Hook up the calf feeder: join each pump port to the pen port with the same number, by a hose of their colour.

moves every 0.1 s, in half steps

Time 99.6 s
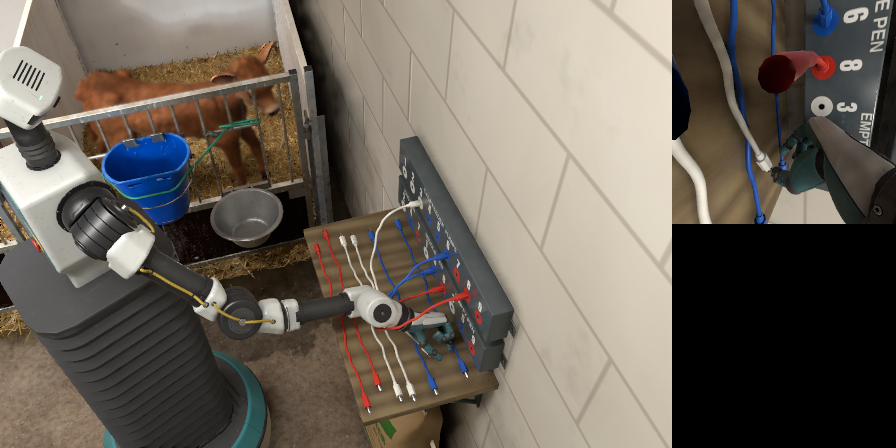C548 R552830442545573449575500566007t515531624i516562625m507543574r490540565l478539559e436780440

R482470499t500500501i499500500m499500500r500500501l501500500
R478470507t499496501i499505501m500500501r500500501l500500501
R469470514496500498500m500500502
R467466518494500494500
R471472517494500494500t500499500
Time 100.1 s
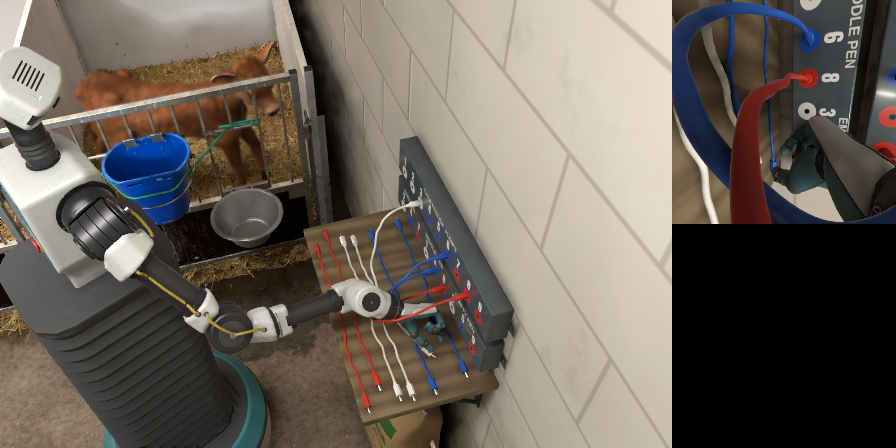C548 R546823445547570447575499566009t515529624i515564625m506544574r490540566l478539560e430784433

R481478511
R490488505
hold
hold
hold
hold
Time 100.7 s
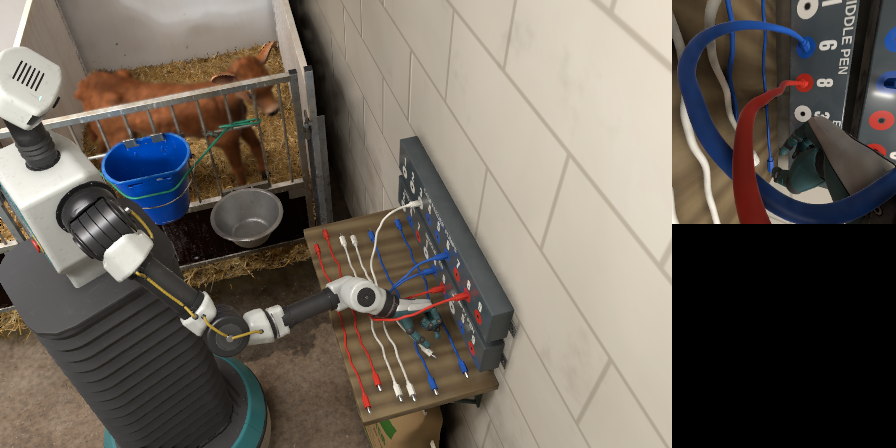C548 R545822445548570447575499566010t515529624i515564625m506544574r490540566l478539560e429785431

R498518502498500500500
R498540502
R496550502
R498540502
R498532502
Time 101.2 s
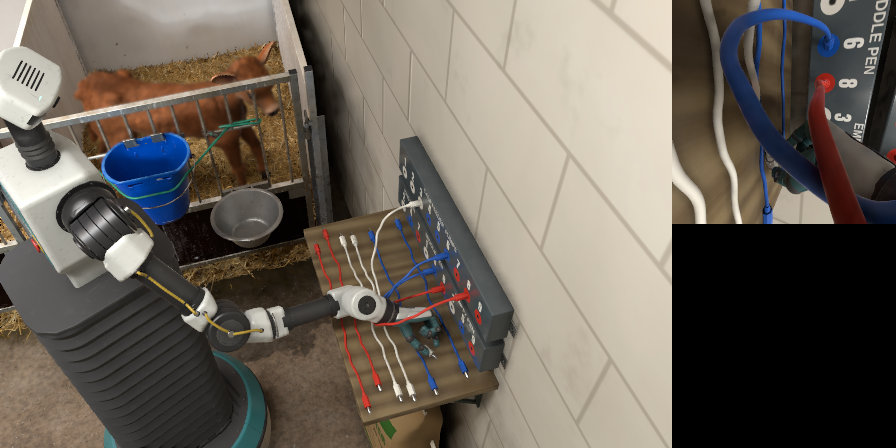C548 R545831446548569446575500566010t514529624i515564625m506544574r490540566l478539560e428786435

R498522502
R496512500t502501500
hold
hold
Rt501506500i500496500
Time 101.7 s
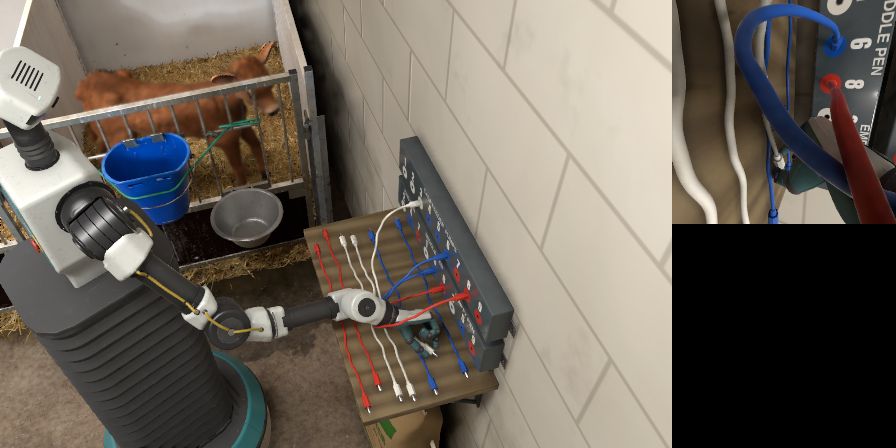C548 R545833446548569446575500566010t514529624i515564625m506544574r490540566l478539560e428786437

hold
Rt501506500i501495500
R496504498t501505500i501494500
Rt501501500i501493500
Rt501507498i501492498
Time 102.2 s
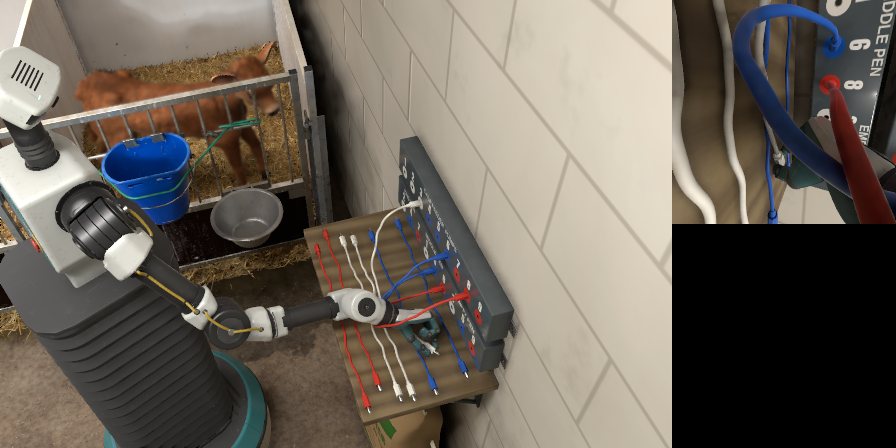C548 R545833446548569446575499566004t515533625i515561627m506544574r490540566l478539560e428786437

Rt503520492i504480491m500500497r500500498l501500498
R496504496498500502500t504531486i506469484r500500497
Rt504531485i507466482m500500497r500500497l501500497
Rm500500497r500500497
R494504498m500500497r500500497l500500498
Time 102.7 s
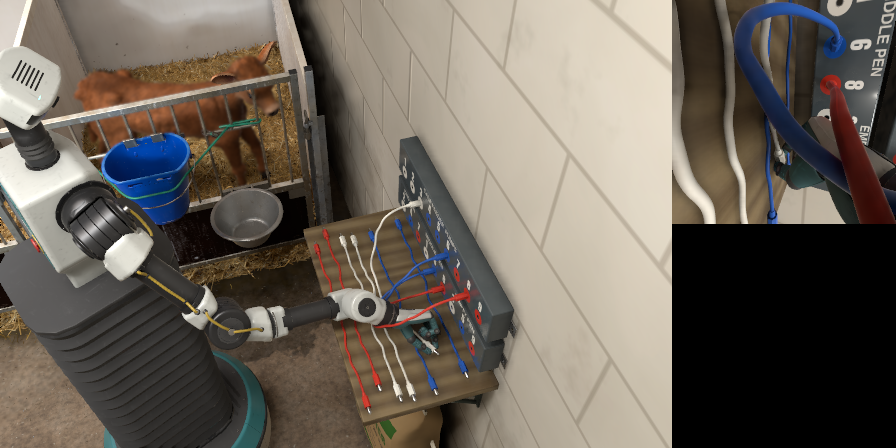C548 R545833446549569446574500567000t515537624i515560626m506544570r490540562l479539556e429786437

Rm500500497r500500497l500500498
Rm500500497r500500497l500500498
hold
R496496496m500500497r500501497l500501498
R496482496500500502500
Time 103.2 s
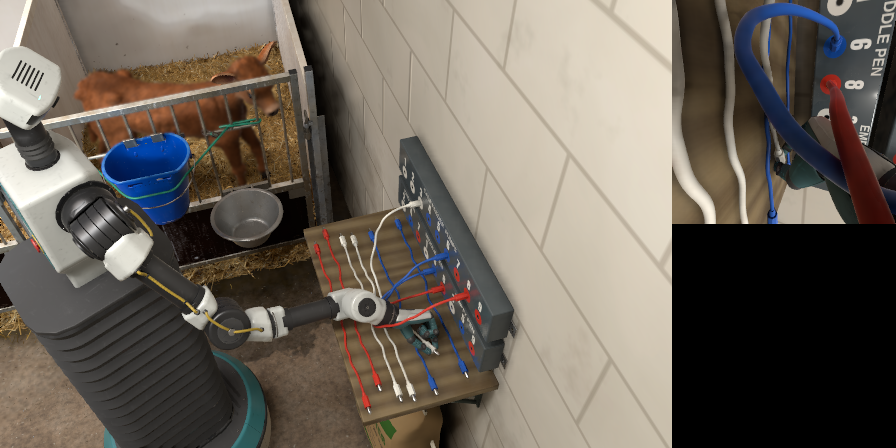C548 R545833446548569446575500567000t515537624i515560626m507544566r490541558l479540553e428786437

R496464496498494504500t503529486m500500497l500501498
R496446502494486506500t502523491i505472487r500501499l500501498
R494448508490476507500t501515495i504479492m500501497r500501499
R491458514486470507500t501512496i503482493l500501499
R489474515486468507500m500501499r499501499
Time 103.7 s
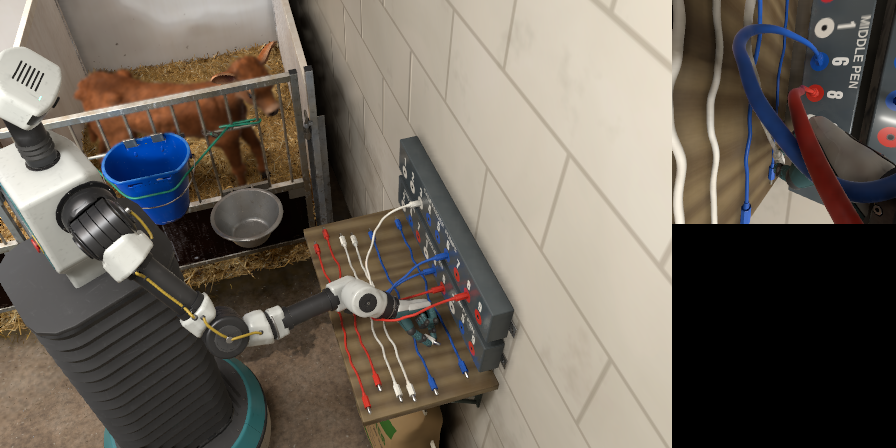C548 R544823447554568449562510578002t514535624i517559626m507545562r490542556l478542551e429784430

R489478515484468507500t502515495r499502499
R489482513484466507500
R489482511483466509500
R489484511483466509500
R491484514484468507500
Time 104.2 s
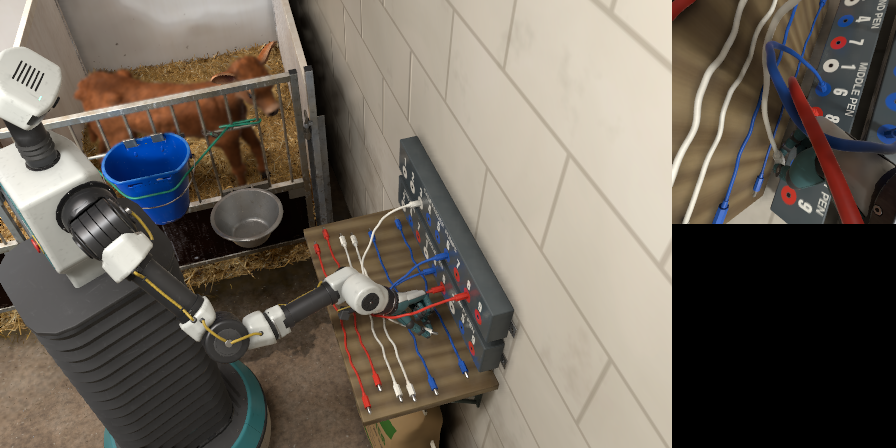C548 R543820451563565457536525590002t514535624i517559626m507545562r490543555l478542551e430781425

R489484513484468507500
R489484513484468507500t503515495i501484494
R489484511484466507500
R489484511484466507500
R489484511484466507500
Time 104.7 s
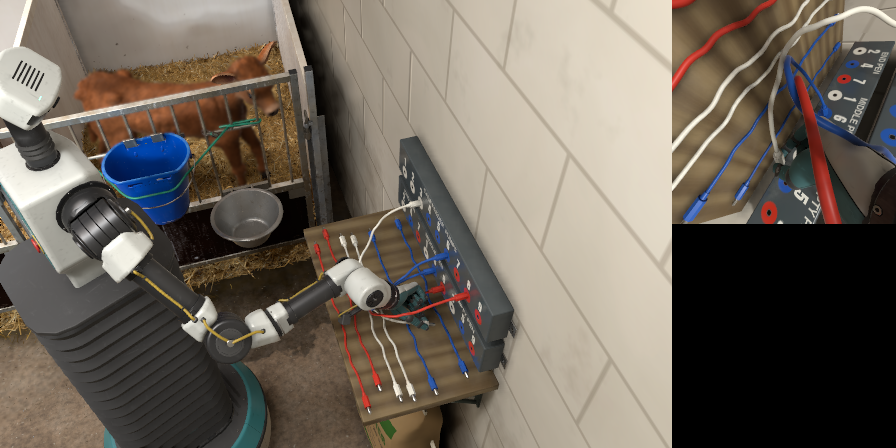C548 R541817454569563466510538592002t515535624i516559626m507545562r490543555l478542551e432778423

R491482514484468507500
R493482518485466509500
R495482522487466509500
R505486522490472507500
R521498523492480506500
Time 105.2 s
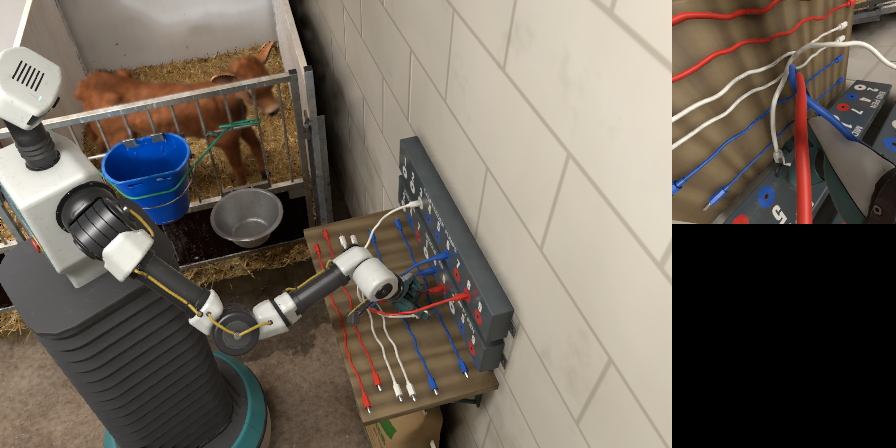C548 R541814459573565479481549585002t516535624i516559626m507545562r490543555l478542551e437775426

R529506522496488504500
R525508515
R514506509
hold
hold
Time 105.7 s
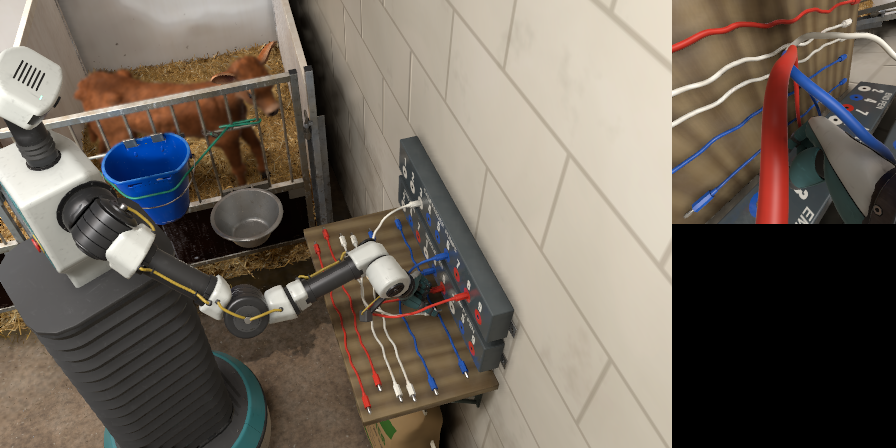C548 R546816462573566481477550583002t516535624i516559626m507545562r490543555l478542551e441774436

hold
hold
R498496500
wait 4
Rt500515495i503484494
hold
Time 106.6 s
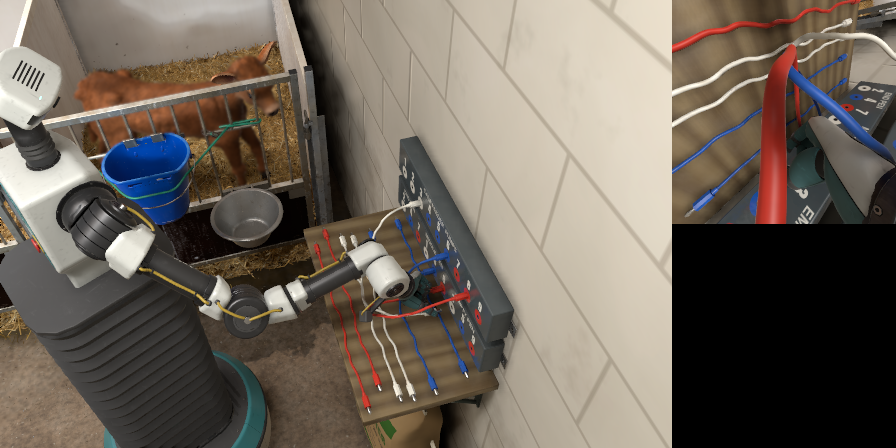C548 R546816462573565481477550583002t516535624i516559626m507545562r490543555l478542551e441774436

R498496500500502498500
R504496500502504492500
R510494503503506488500
R512494505
R510496505500502496500
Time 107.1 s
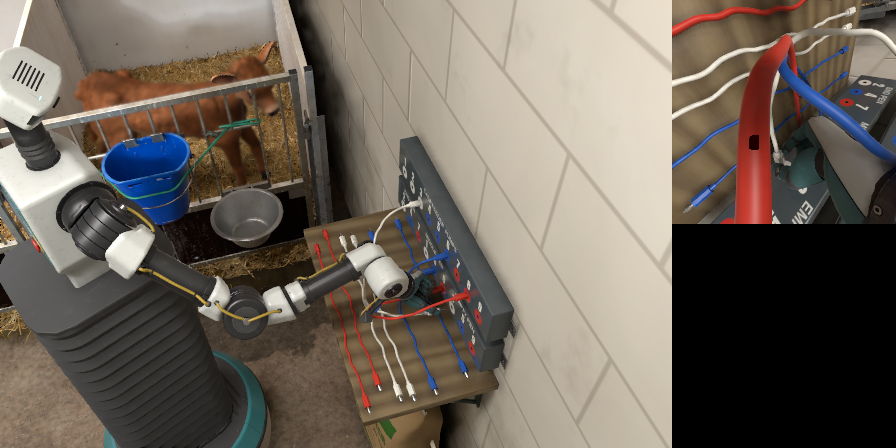C548 R548816462576562479482550585002t515535624i516559626m507545562r490543555l478542551e441775436

R506496502
R504496502
hold
hold
hold
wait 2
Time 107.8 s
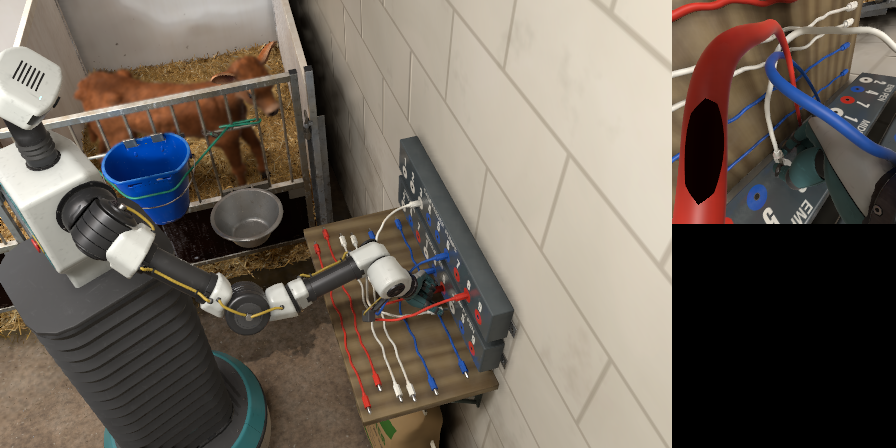C548 R550816462576561479483550585002t515535624i516559626m507545562r490543555l478542551e442774438

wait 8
R500496502
R506496504
R508494504
R510492505
R508494502
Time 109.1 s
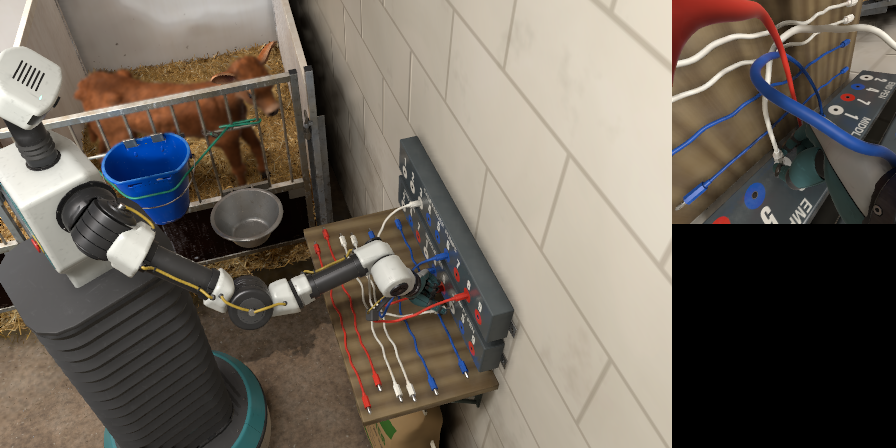C548 R552816463576561479483550585002t515535624i516559626m507545562r490543555l478542551e443772441

R506494502
R502494502
hold
Rt501517494i503482493m500500501
Rt501520492i503479491
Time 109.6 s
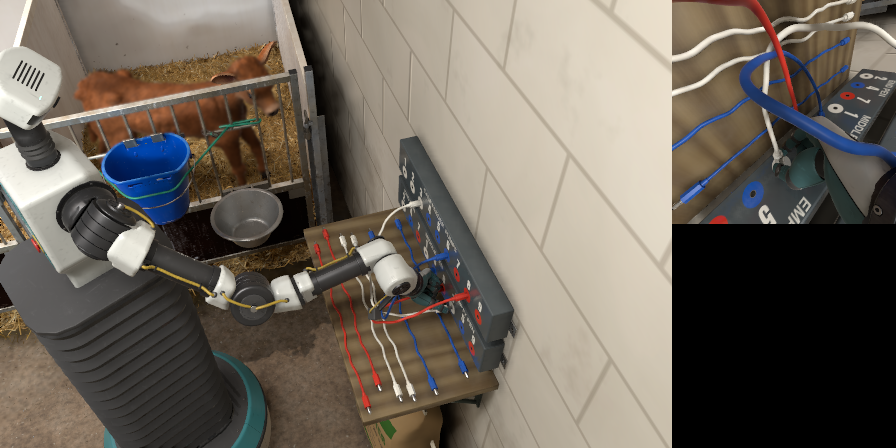C548 R553815463576561479483550585002t515535624i517559626m507545562r490543555l478542551e444771442

Rt502523490i504476489
Rt502520492i504479491
Rt502523491i505476489
Rt502526489i505473487
R496496500t501517494i502480492m500500499
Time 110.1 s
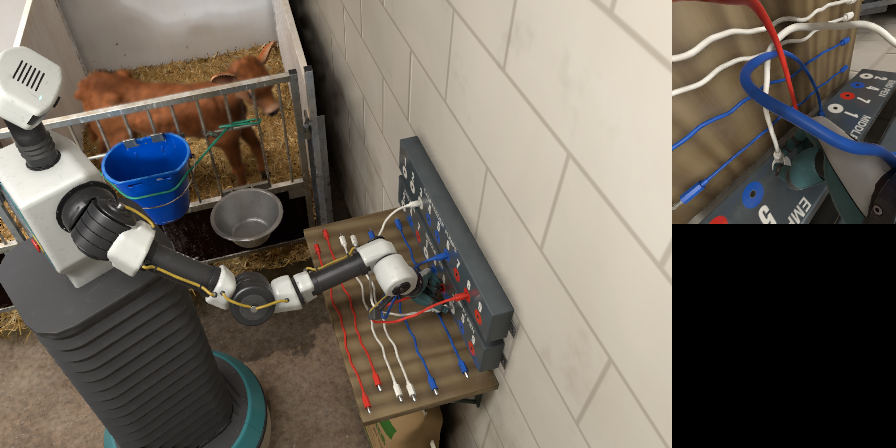C548 R553816463576561479483550585001t515536624i516559625m507545563r490543555l478542551e444771443

Rt502519493i504479492
Rt502523491i504476489
Rt503526489i505472487
Rt502518493i501479491
Rt503513496i499483494
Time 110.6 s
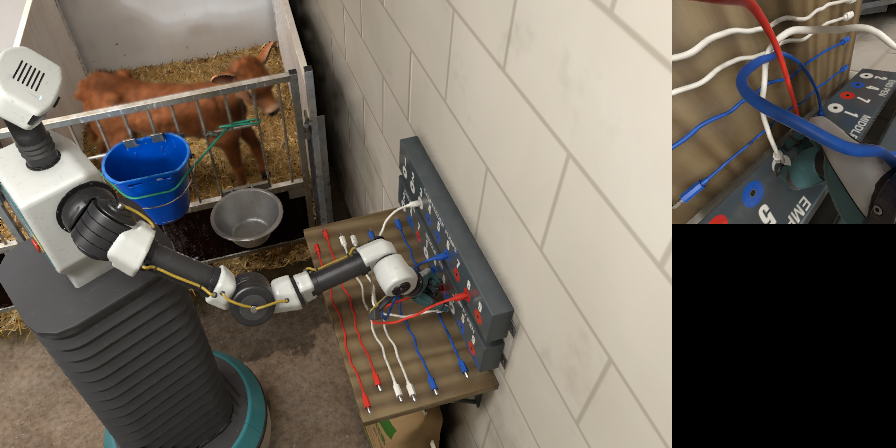C548 R553815463576561479483550585001t513536624i519560626m507545562r490543555l478542551e444771442

Rt504514496
R484496497
R470496492m500500501
R461496488
R461496488
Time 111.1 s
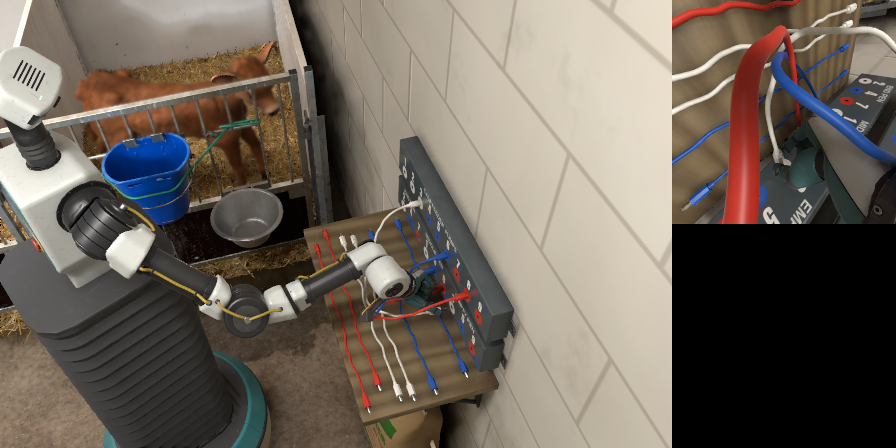C548 R549816462576561479483550585002t515535625i516559626m507545563r490543555l478542551e441774437

R474496495
R488496499
hold
hold
R498496500
hold
